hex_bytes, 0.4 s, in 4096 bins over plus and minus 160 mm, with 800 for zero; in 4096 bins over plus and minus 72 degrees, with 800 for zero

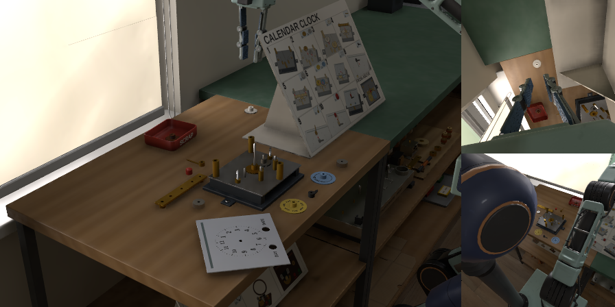R 50 503 1520, -4 100 -5, 82 1 -57, 30. Base. Camera 671, 0 46 89, 100 0 0

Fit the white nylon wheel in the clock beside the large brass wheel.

84080282B80080080EC88800800800
